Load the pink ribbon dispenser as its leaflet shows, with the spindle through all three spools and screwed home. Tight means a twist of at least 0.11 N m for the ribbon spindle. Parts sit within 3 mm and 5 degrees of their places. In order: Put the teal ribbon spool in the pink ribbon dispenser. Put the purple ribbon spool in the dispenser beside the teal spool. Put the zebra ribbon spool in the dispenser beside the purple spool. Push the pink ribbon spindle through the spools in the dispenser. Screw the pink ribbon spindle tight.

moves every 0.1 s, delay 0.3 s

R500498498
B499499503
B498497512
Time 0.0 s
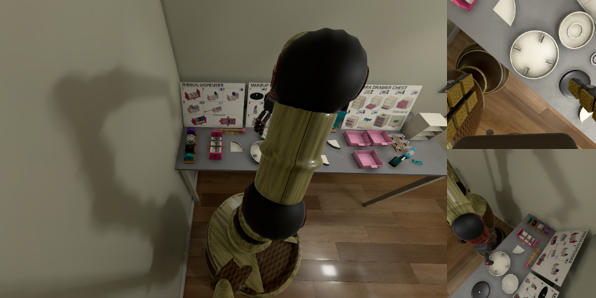C556 R556651389500600500573500568132e533530301

B495494524
B493490537
B491487549
B489484560
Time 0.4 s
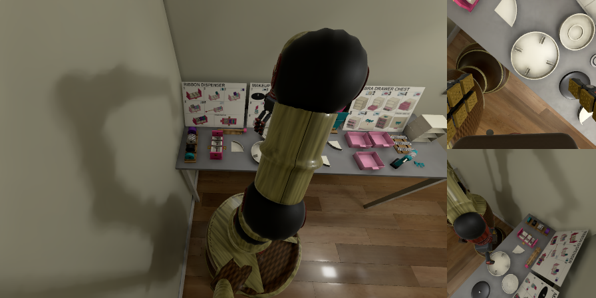C556 R557651389500600500573500568132e533530301

B487482568
B486480575
B485479580
B485478584
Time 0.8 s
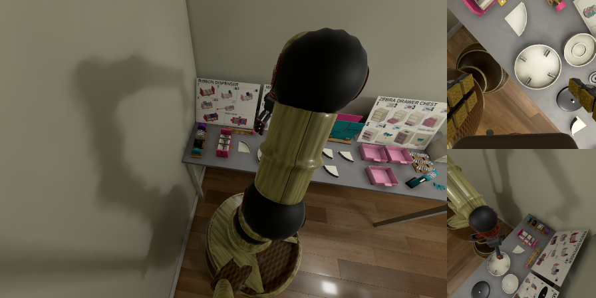C556 R557651389500600500573500568132e533530301

B485478584
B485478583
B485479580
B486480574
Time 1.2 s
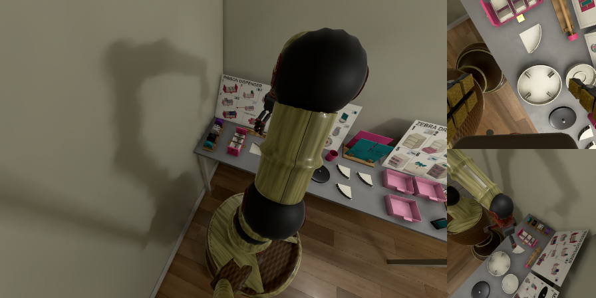C556 R556651389500600500573500568132e533530301

B488482567
B489485558
B491488547
B493491535
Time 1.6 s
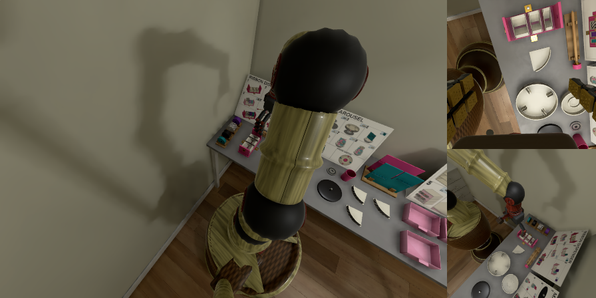C556 R556651389500600500573500568132e532530301

B496494523
R500499499
hold
hold
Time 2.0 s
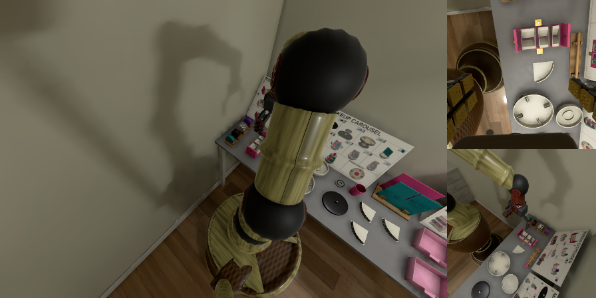C556 R556651389500600500573500568132e532530301

hold
hold
R495506503500509500460
R488514508500519500460
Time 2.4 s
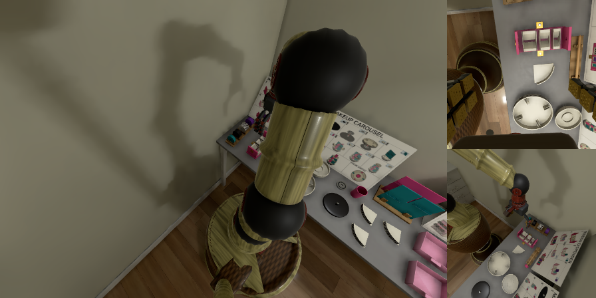C556 R556651389500600500573500568132e533530301

R480523514500527500460
R475527518500530500500
R473530519500532500460
R473531519501534500460
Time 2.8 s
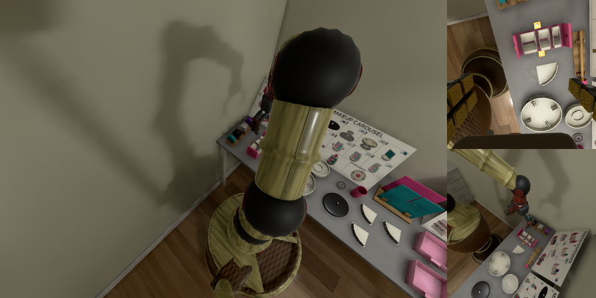C556 R551658394500600500589500545128e533532306

R473531518501536500460
R473531518501536500467
R475529518501536500500
R477526517501536500500
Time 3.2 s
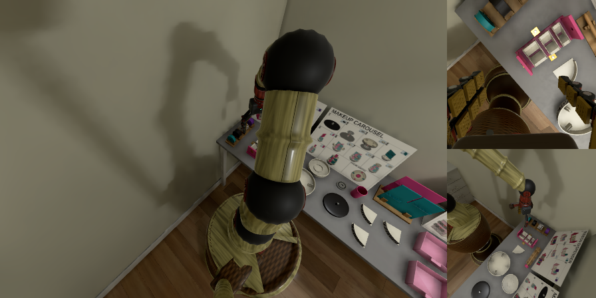C556 R540671401501600499600499498095e531538318

R481521513502534500500
R484517510502530501500
R482521513501523501500
R477528517501516501500
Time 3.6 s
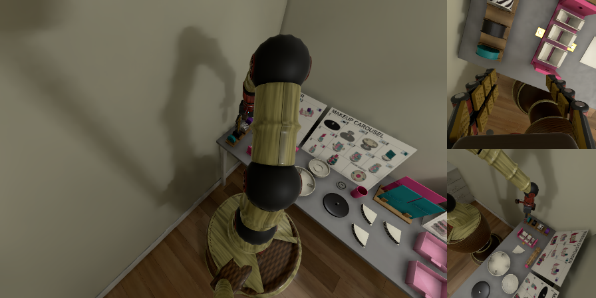C556 R531682408501600499587499451076e528544328

R472534520500509500500
R472533520501504500500
R477527516
R484518510
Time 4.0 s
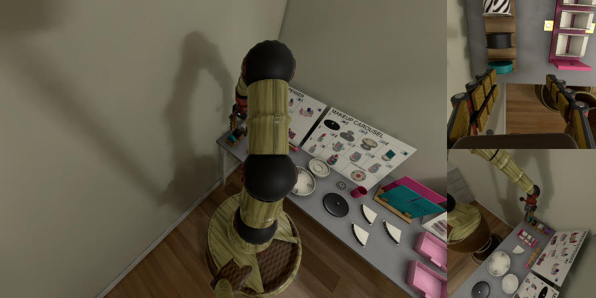C556 R522694416500600499575499434076e525551339

R493508504
hold
R500498499
hold
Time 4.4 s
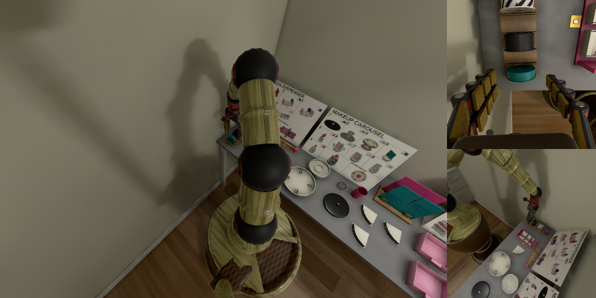C556 R517701419500600500575499434076e522558346

hold
hold
hold
R500497498
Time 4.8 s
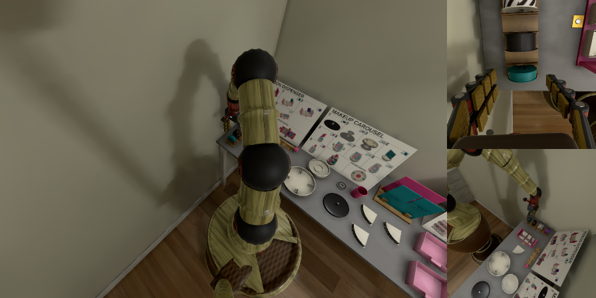C556 R516701420500600500575500434076e522558346

R500496497
hold
hold
hold
R499509497
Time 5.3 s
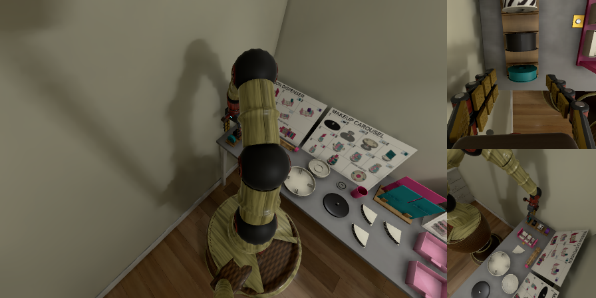C556 R516701419500600500575500434076e522557345

R499519496
R499527495
R500526497500500500471
R500524496
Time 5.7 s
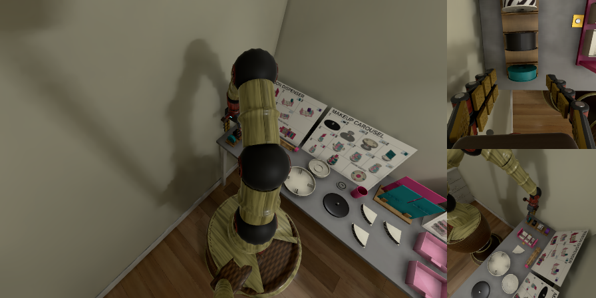C556 R516705419500600500575500434076e521560347

R500519498
R500510499
hold
hold
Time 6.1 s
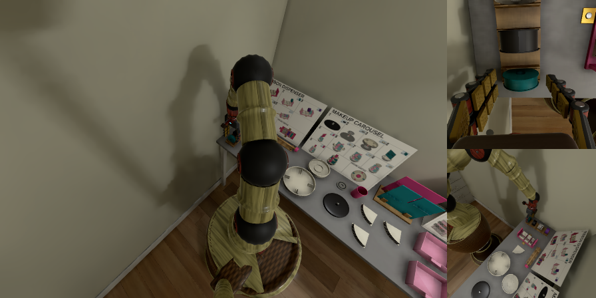C556 R516714418500600499575499434075e521565352

hold
hold
R500487499
R500474499
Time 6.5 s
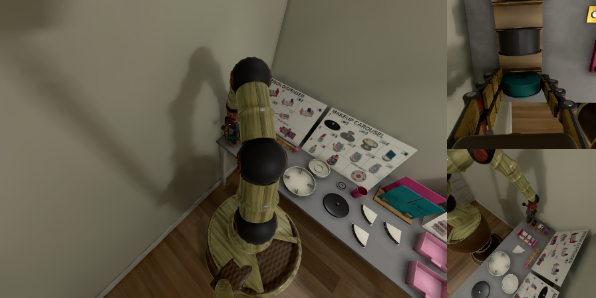C556 R516716418500600500575500434057e521566352

R502459499
R507454498
R520456498500501500500
R534465498
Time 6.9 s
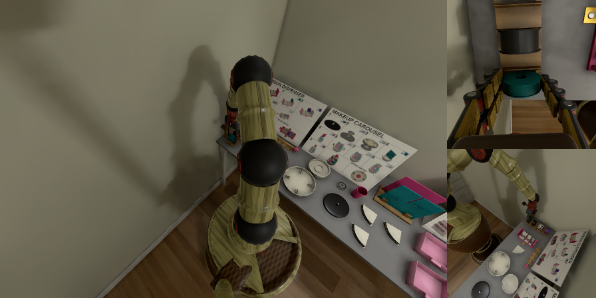C556 R516710418500600500575500434056e521561347

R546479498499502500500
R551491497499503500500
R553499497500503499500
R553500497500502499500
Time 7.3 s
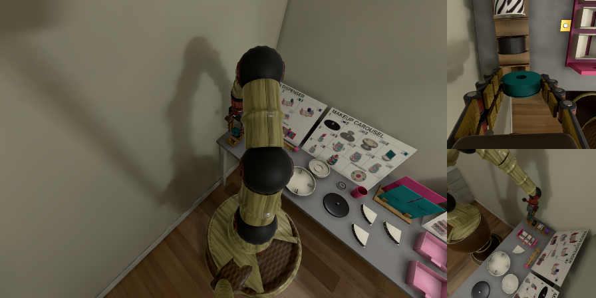C556 R526694418500600501575501434056e528553342

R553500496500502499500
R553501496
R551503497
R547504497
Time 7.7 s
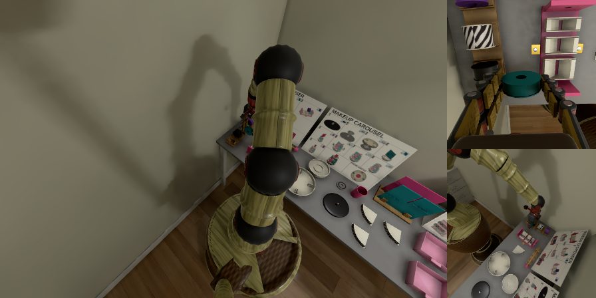C556 R549694417499600500572500431055e537554341

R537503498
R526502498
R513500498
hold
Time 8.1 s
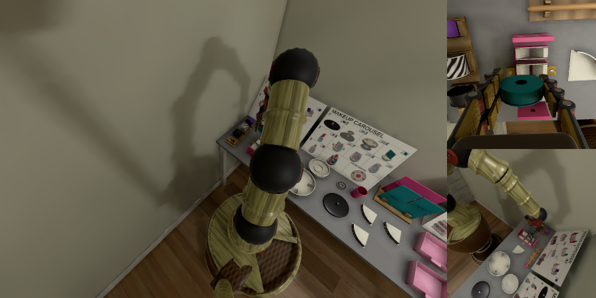C556 R568696416499600500572500430055e546556342

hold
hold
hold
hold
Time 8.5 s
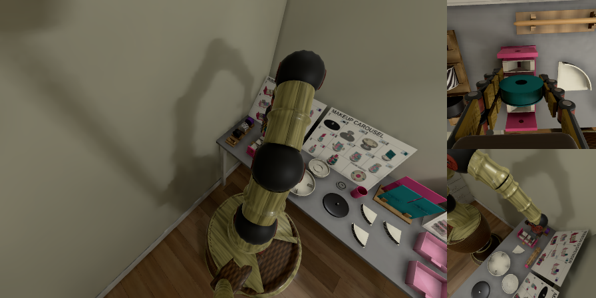C556 R571697416500600500572500430055e548557342

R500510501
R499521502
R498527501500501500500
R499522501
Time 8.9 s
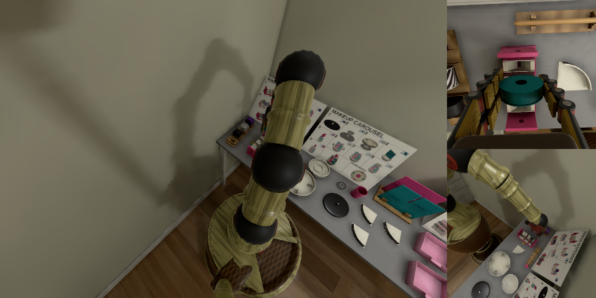C556 R571699417500600500572500430055e548558344

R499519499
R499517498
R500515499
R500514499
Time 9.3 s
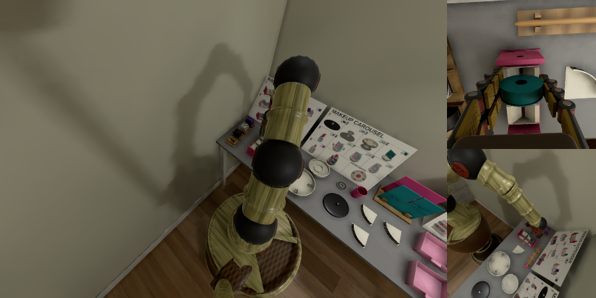C556 R571709417500600500571500430055e549564348

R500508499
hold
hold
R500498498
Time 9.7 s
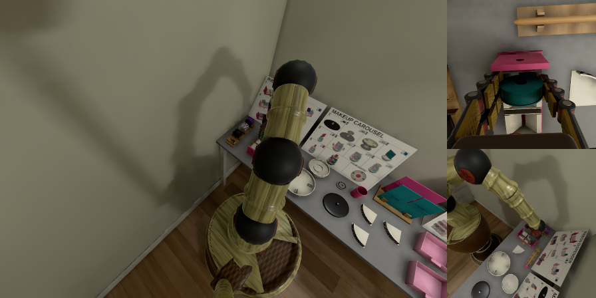C556 R571714417500600500571500430055e550567350

hold
R500493499
R500482499
R500473499
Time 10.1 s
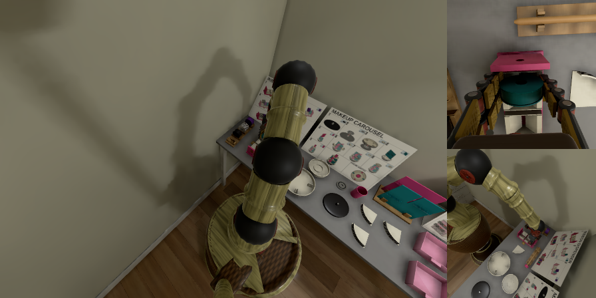C556 R571714417500600500571500430055e550567351

R500471499
R500479498
R500489499
R500497499
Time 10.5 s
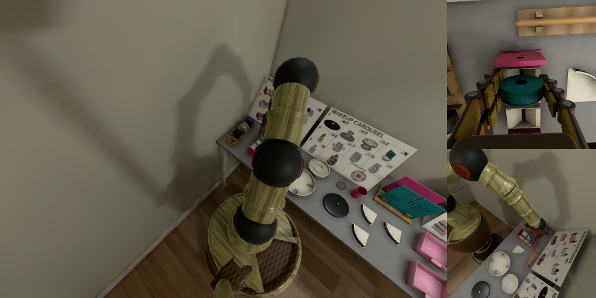C556 R571705417500600500571500430055e549562347

hold
hold
R500505498
R500512498
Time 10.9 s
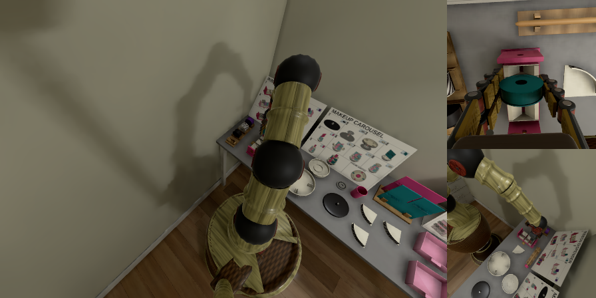C556 R571704417500600500571500430055e548561346

R500518498
R500516499
R500515499
R500512498
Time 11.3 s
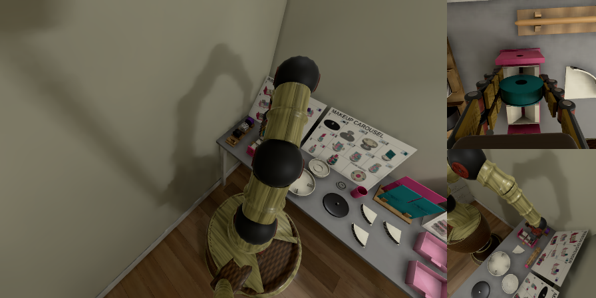C556 R571708417500600500571500430055e549564348

R500507499
hold
hold
hold
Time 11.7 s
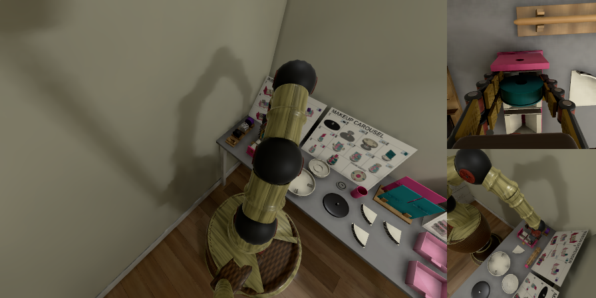C556 R571714417500600500571500430055e550567350

R500487498
R500477498
R500470499
R499474499
R500483499
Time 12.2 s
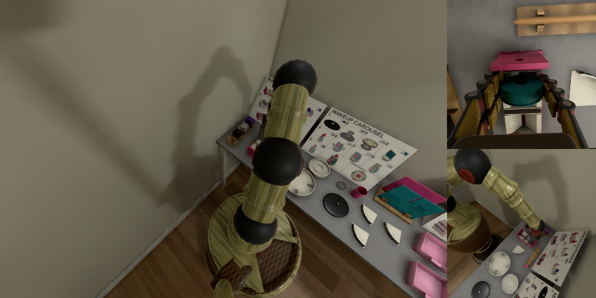C556 R571710417500600500571500430055e549565348

hold
hold
R500499499
hold
